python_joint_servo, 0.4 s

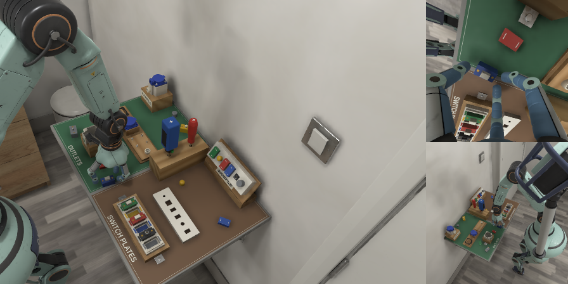R joints -14 29 131 -7 14 22, 331 93 835, 0 0 -100, 100 -2 0, 47, tips 0 -60 146, 15 9 147, -15 9 147. Torso joints 285. Base. Camera 164 -578 1776, 42 53 -74, 86 -49 14
arm.servo_j([-0.251, 0.498, 2.284, -0.119, 0.239, 0.384])
arm.gripper.move(0.047)
arm.move_thumb(0.000, -0.060, 0.146)
arm.move_index(0.015, 0.009, 0.147)
arm.move_middle(-0.015, 0.009, 0.147)
torso.move(0.285)
base.move(0.000, 0.000, 0.000)

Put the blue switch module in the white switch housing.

arm.servo_j([-0.250, 0.519, 2.283, -0.129, 0.219, 0.392])
arm.move_thumb(0.000, -0.060, 0.147)
arm.move_middle(-0.016, 0.009, 0.147)
